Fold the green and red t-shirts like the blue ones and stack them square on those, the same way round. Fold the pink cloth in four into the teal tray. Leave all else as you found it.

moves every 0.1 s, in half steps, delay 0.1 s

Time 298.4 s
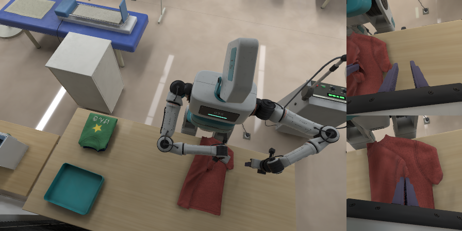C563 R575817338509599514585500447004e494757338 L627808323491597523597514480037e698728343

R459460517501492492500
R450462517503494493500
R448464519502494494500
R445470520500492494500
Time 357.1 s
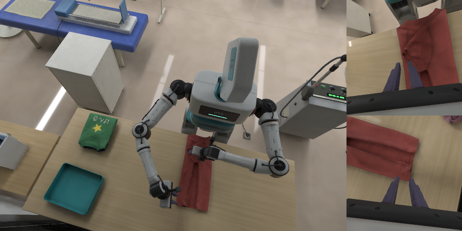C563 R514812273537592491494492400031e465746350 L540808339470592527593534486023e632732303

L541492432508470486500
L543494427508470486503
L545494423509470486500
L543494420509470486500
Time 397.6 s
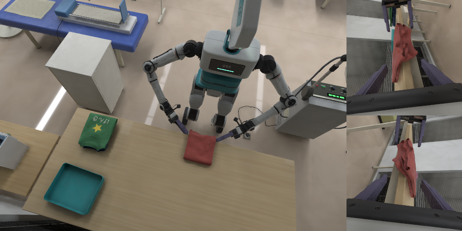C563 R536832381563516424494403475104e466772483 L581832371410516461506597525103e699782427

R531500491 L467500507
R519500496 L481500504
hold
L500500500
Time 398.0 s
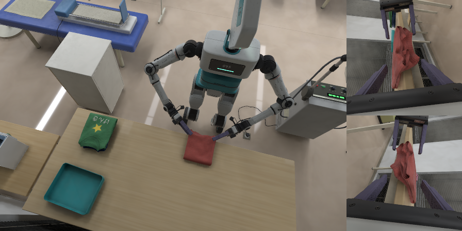C563 R541832380563516424494403475104e467775482 L576832372410516461506597525103e696784427

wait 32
R500500500500500500485 L500500500500500500486
R499498502 L499498502
R501496503500500500470 L501496503500500500472
R500496504 L503496503
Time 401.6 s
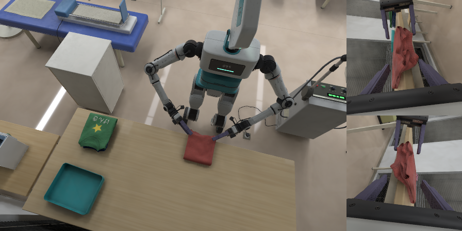C563 R541831380563516424494403475104e467775482 L576831372410516461506597525075e697784427

R500496504500500500460 L500496504500500500485
R500498504500500500472 L500496504
R502498505500500500479 L500498504500500500485
R502496505 L500498504
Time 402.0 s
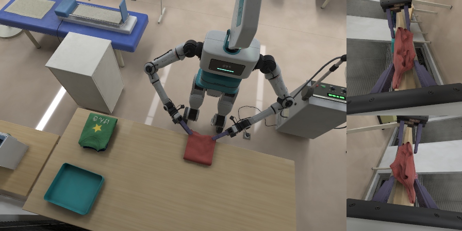C563 R541831381563516424494403475044e467774483 L576831373410516461506597525045e697784428

R501496503500500500490 L500496504500500500490
R499496502500500500490 L503496503500500500490
R500496504500500500490 L503496503500500500490
R500496504500500500490 L500496504499500502490
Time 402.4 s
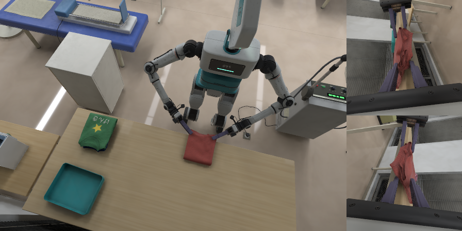C563 R541830382563516424494403475034e467774484 L577830374410517461507596525035e698784429

R500496504500500500490 L500496504499500502490
R503496503500500500490 L500496504500500500490
R503498503500500500490 L500496504500500500490
R501500503500500500492 L499498502500500500490
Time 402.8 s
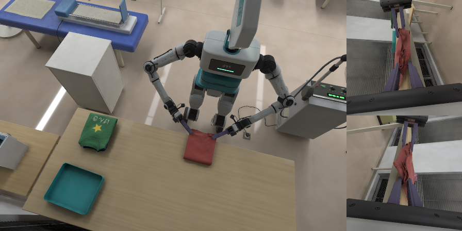C563 R542829383563516424494403475015e466773485 L577829375410516460506597525015e698784430

R499500502500500500493 L500500500500500500493
L500500500500502500493
L499504502501502498495
R500502500 L500504500501500498500
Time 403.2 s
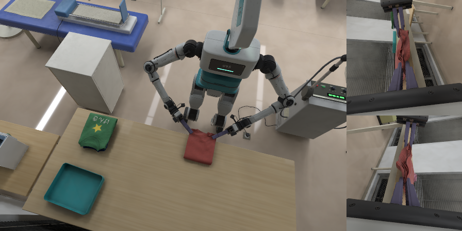C563 R542829383563516424494403475008e466773485 L577828375409516461506597525008e698783429

hold
hold
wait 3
R503494503 L505496504503500499500
R507484505503500499500 L509486505504500500500
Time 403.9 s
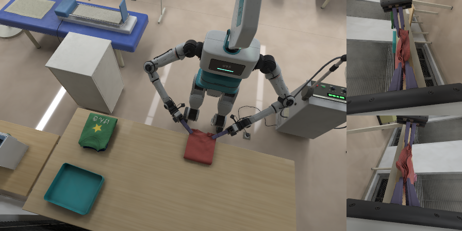C563 R542829383563516424494403475008e466773485 L577828375409516461506597525008e699783429

R509468505504500500500 L512472507505500498500
R510458506506500500500 L515460506505500498500
R513452505507500498500 L516452504507500498500
R511450504510500497500 L514450503511500500500
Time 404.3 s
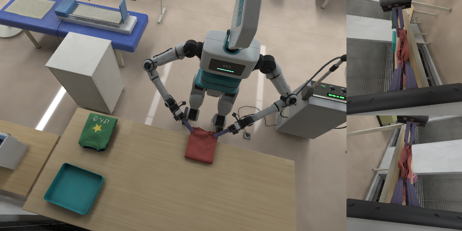C563 R544822385563519424494405471008e464769488 L580822376410519461508595529008e704778431

R514444503515500495500 L514446503516500498500
R514440503519500495500 L516440504519500496500
R514438503522500493500 L516438504521500495500
R514436503522500493500 L514436503523500496500
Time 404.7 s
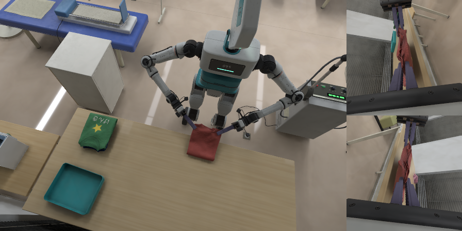C563 R547809385563526427490409459008e461763490 L583809377410526464510591541008e710771432

R511436504522500493500 L512434502524500494500
R509436505524500494500 L509436504524502494500
R506438507526500493500 L504440506526502495500
R503442508529498492500 L501442509528500494500
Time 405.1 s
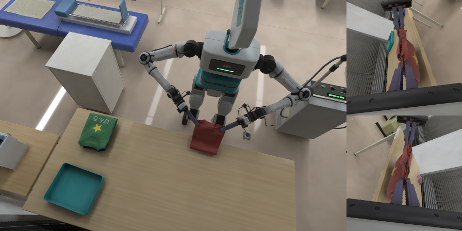C563 R549795386564536432486419444008e458756489 L586795377412536470514582556008e713761428

R503444508531498493500 L501442509531500493500
R503442510531500493500 L502442507533500491500
R503442510531500491500e495474481 L501444509533500491500
R501444509533500491500 L500444511533500493500
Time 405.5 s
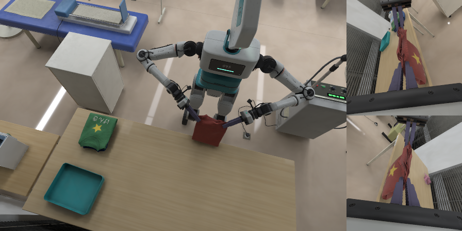C563 R549783388567547442482435426008e456749485 L586783379414547480518565574008e712757422

R501446509533500491500 L501446509533500493500
R503448510531500491500 L500448511533500493500
R502450511531500493500 L499448513533500493500
R501450513533500493500 L501450513533500491500
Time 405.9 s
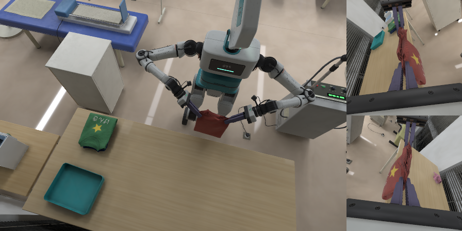C563 R549771390570555455478456413008e456746478 L586771382417555492521544587008e708754415

R502452516533500491500 L502452516533500491500
R504452519531500491500 L502454518533500491500
R503454520531500491500 L503454520533500493500
R504456523533498493500 L502456522533500493500
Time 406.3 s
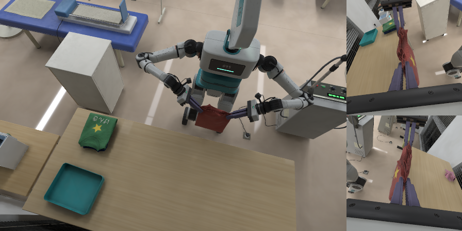C563 R550760394574560469476480405008e457744471 L586760386421561506523520595008e702751407

R505456526533498493500 L503456525533500493500
R503458527531500493500 L503460527531502493500e478476474
R502468522524500492500 L502468522526502493500
R502478516517500494500 L502476516519500495500
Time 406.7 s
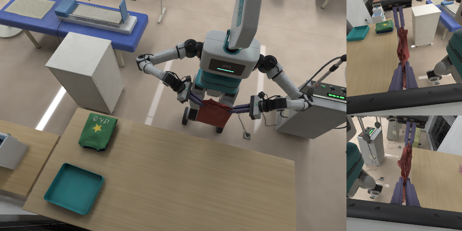C563 R551750400577561485476506403008e459742465 L587750391425562522524494597008e698747402

R502488507510500497500 L501488509511500498500
hold
hold
hold
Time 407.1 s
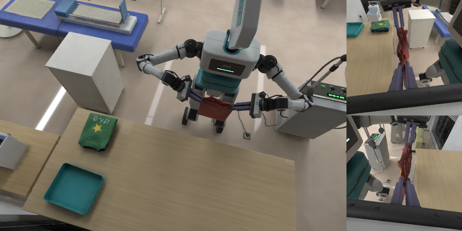C563 R551749401578561488477510403008e459741464 L587749393425561525524489597008e697747401

hold
hold
hold
hold
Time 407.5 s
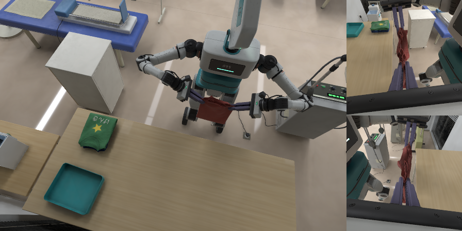C563 R551749401578561487477510403008e459741464 L587749393425561525524490597008e697747401

hold
hold
hold
hold
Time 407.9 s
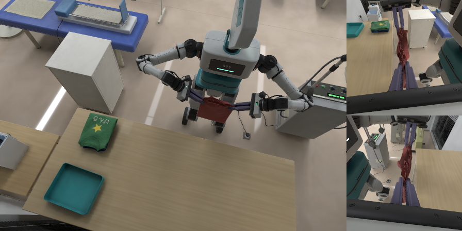C563 R551749401578561487477510403008e459741464 L587749393425561525524490597008e697747401

hold
hold
hold
hold
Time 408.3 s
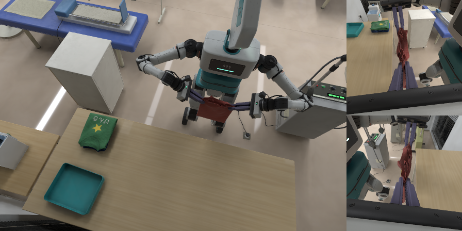C563 R551749401578561487477510403008e459741464 L587749393425561525524490597008e697747401

hold
hold
hold
hold
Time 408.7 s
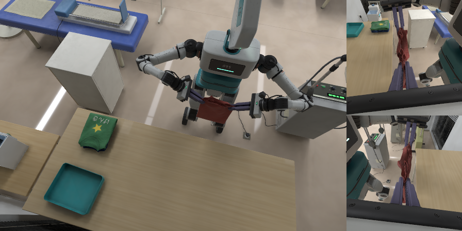C563 R551749401578561487477510403008e459741464 L587749392425561525524490597008e697747401

hold
hold
hold
B501500497
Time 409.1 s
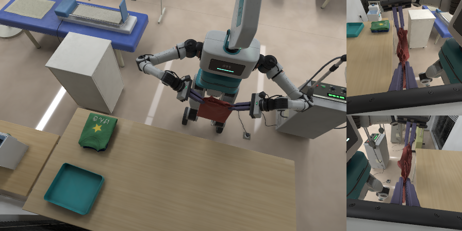C563 R551749401578561487477510403008e459741464 L587749393425561525524490597008e697747401

B501500490
R500500500 B501500482
B501500474
R499500502 B502500467
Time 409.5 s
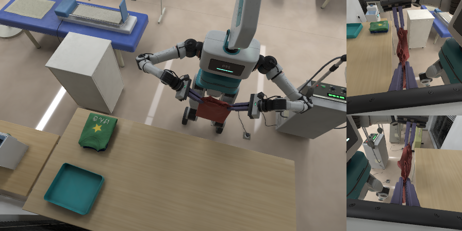C563 R548749402578561484473510404008e458741471 L584749392426561528528490596008e692747395

B502500459
B502500452
B503500446
B503500440
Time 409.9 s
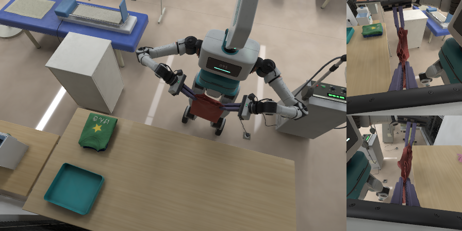C563 R537749408575561474461510409008e457741489 L571749394430561537540489591008e678747381

R498500499 L498500499 B504500434
B504500430
R499500502 B504499426
B504499423
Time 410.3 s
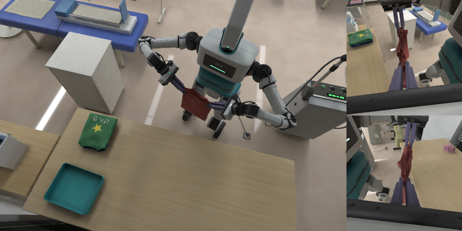C563 R521749420568561460443510419008e460741516 L552749399439561551557489581008e653747364

B504500420
B504500419
B504500418
B504499418
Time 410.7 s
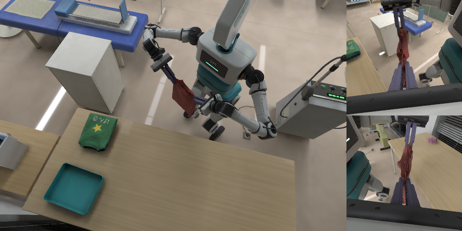C563 R507749438556561444425510435008e470741547 L531749410454561564575489565008e621747352

B504499418
B504500420
B504500422
B504500426
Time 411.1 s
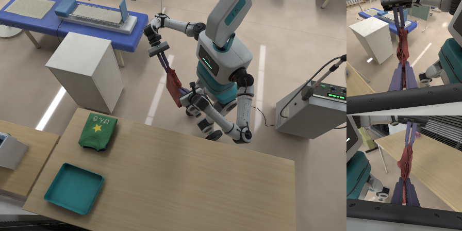C563 R497749459541561432411510455008e488741573 L513749426471561573589489544008e586747348

B504500430
B503500434
B503500439
B503500445
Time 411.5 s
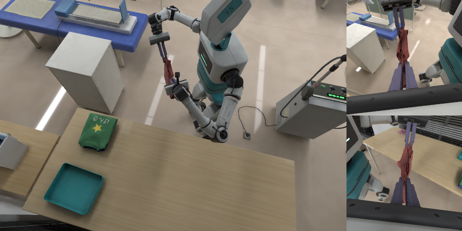C563 R493749479526561425404510475008e507741591 L502749443487561578596489525007e558747350

B503500452
B502500459
B502500466
L503500499 B501500473
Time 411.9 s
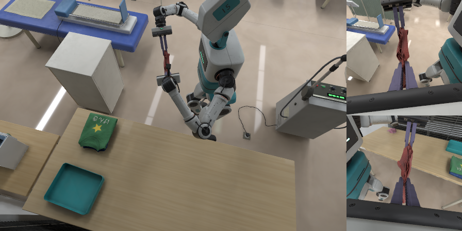C563 R492749492515561422401510489008e521741601 L496749455498561579599489511007e540747355

L501500498 B501500481
B501500490
R499500497 B501500497
L501500498 B505500500
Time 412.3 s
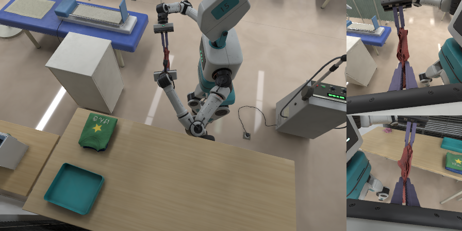C563 R492749497511561422401510494008e525741603 L495749459502561579599489506007e535747357

B512500500
B521500500
B528500500
B535500500
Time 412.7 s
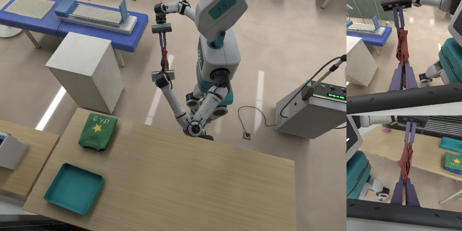C563 R486749496511561422401510494008e517741602 L489749458501561579599490506007e527747356

B541499499
B547499499
B553500499
B558501500
